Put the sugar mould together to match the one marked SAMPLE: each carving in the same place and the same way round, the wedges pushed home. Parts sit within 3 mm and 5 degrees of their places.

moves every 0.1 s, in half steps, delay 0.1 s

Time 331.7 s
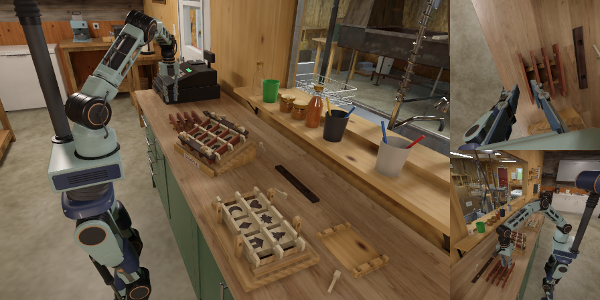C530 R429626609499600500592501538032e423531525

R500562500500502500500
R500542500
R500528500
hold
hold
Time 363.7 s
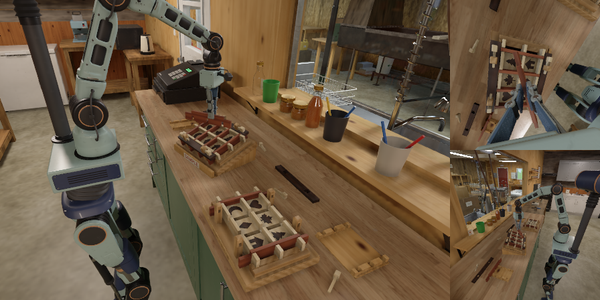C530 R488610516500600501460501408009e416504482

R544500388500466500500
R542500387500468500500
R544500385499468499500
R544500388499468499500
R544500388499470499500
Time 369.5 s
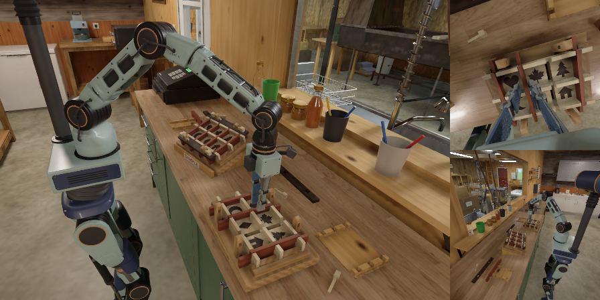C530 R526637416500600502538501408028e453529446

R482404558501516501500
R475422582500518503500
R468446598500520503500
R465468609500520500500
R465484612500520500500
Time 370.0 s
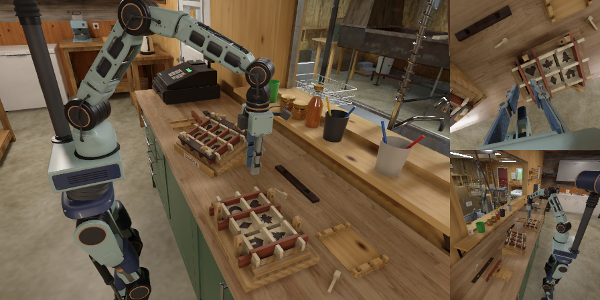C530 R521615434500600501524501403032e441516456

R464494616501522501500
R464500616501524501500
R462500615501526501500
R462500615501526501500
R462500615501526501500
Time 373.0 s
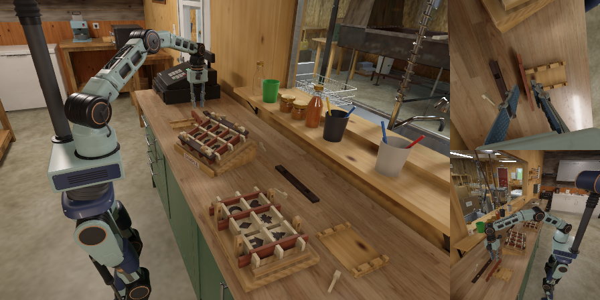C530 R464637611499600500408499461032e421547538

R501520499
hold
hold
hold
R500512500
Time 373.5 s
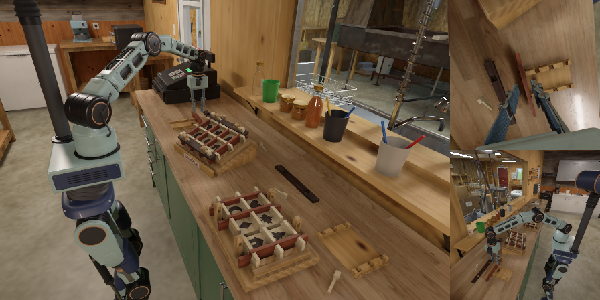C530 R464641611499600500408499462032e421548538

R500524500
R500538500
R500542500
R500536500
R500524500501502499500
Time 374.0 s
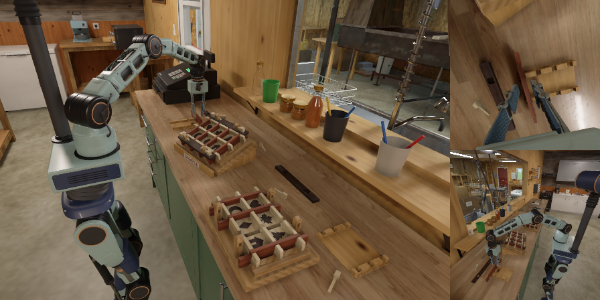C530 R464648611499600500408499462032e422551540

hold
R500502500500500500500
hold
R500502500500500500468
R500500500
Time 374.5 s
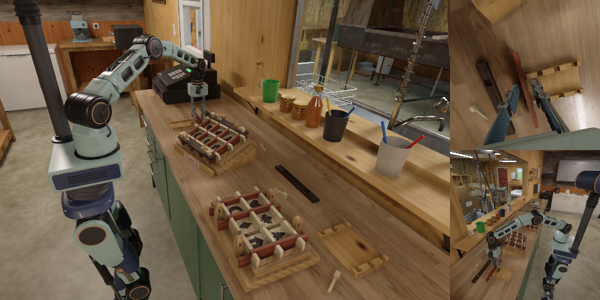C530 R464651611500600500407500462032e422552540

hold
hold
hold
hold
hold
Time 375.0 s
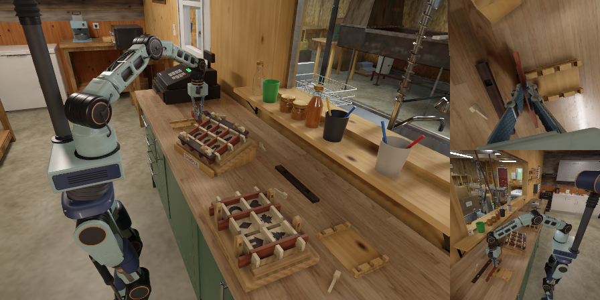C530 R464651611500600501407500462009e422552540

hold
R500482500
R501458499500498500500
R501426496500494500500
R503400492500490500500
R507386479500488500500
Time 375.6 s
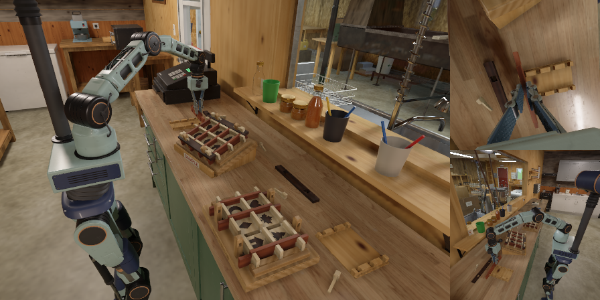C530 R464639611500600501409500459009e421547538

R513384465499486501500
R520396441499484501500
R525412424499482501500
R531434404500480500500
R535456391499478501500
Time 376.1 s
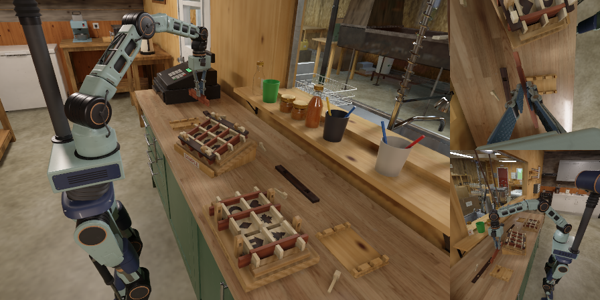C530 R469611596500600501416501446009e420530526

R538480383497478500500
R539494381497478500500
R538500383499478501500
R538498383499476501500
R539498381497474500500
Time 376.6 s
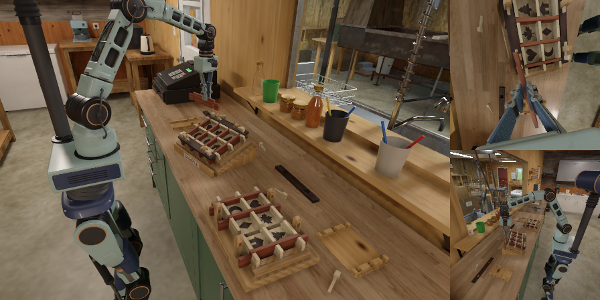C530 R480607563500600501430501429009e419514505

R539500381499474499500
R538500383500474500500
R538500383499474501500
R539500381497474500500
R541500383497474500500
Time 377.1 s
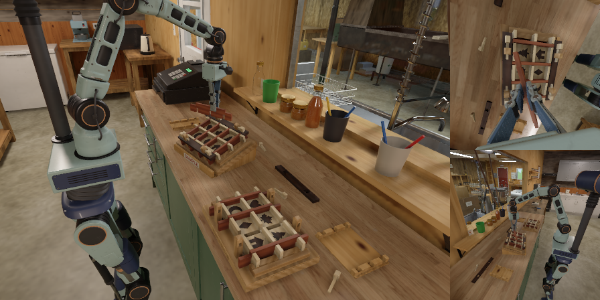C530 R490607530500600501450501413009e419508490

R538498383500474500500
R539500381500472500500
R539500381499472499500
R538500383497472500500
R539500381497474500500
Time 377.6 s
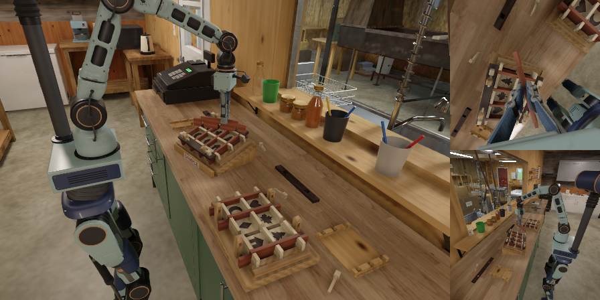C530 R501607498500600501474501403009e421506479

R539500381500474500500
R539500381500474500500
R538500383499474499500
R538500383499474499500
R539500381499476499500
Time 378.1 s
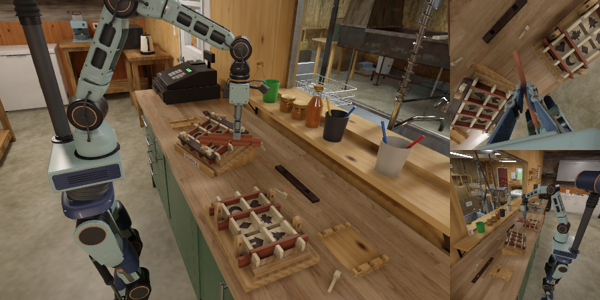C530 R512607465500600501499501400009e428508470

R539500381499476499500
R539500381499476499500
R539500381499478499500
R539502381499480499500
R538510383499482499500
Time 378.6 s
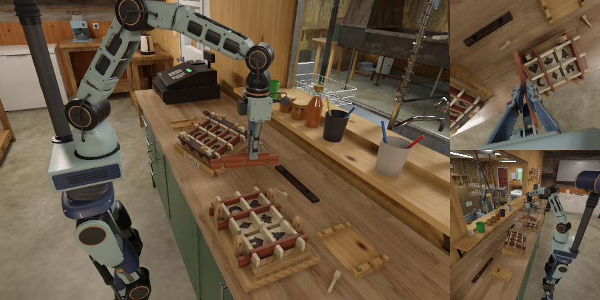C530 R522607431500600501521501402009e440515458

R538520385499482499500
R536540392499484499500
R532562405499486499500
R524580433499486499500
R513584465499490499500
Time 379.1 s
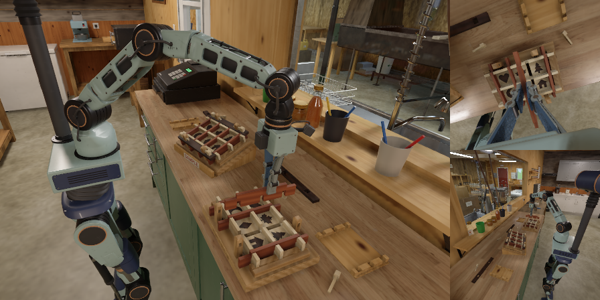C530 R532621401500600502537502407009e455535440

R504566487
R503542500499498499500
R500520503
hold
R500500500
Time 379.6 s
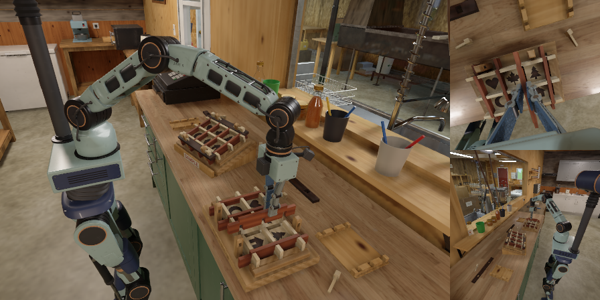C530 R533631399500600501540501408009e457538438

hold
hold
hold
hold
R501512501
R501526501
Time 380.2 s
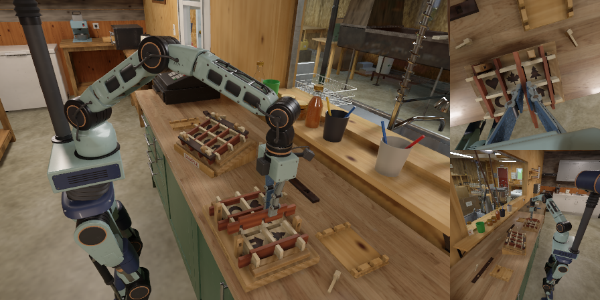C530 R533632399501600501540500408009e457538438

R500534500
R499532501499500499500
R500526500
R500518500
R500510500
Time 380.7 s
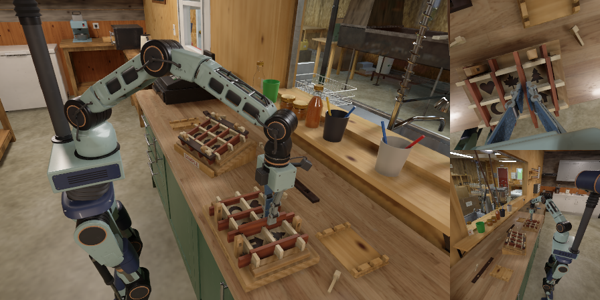C530 R533640399501600500540500408009e459540438

R500504500
hold
hold
R500510500
R500520500
R500522500
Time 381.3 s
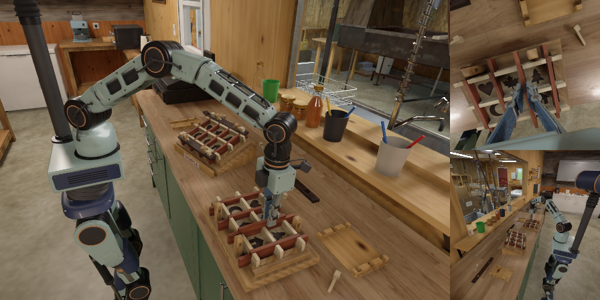C530 R533642399501600500540500408009e459541438

R500516500
R500508500
hold
hold
R500502500500500500512
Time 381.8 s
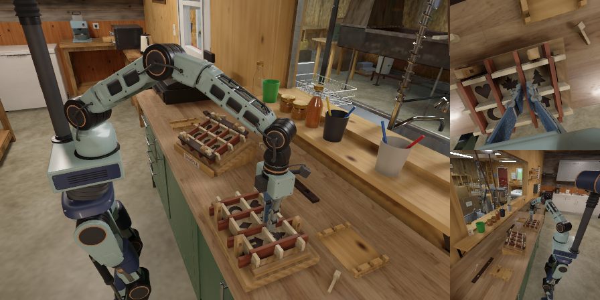C530 R533645399501600500540500408009e460543437

hold
hold
hold
hold
hold
R500484500
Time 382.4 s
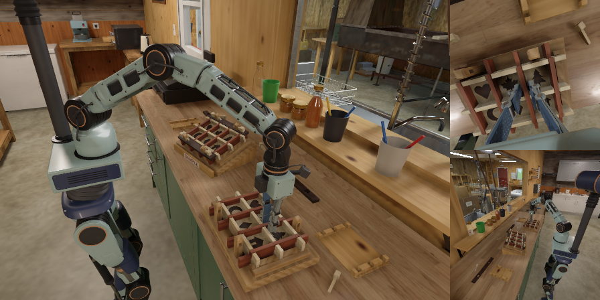C530 R533645399501600500540500408021e460543437

R500462500500500500524
R499436504500494500500
R497418514501488501500
R497406537501482501500
R495408562500476500500
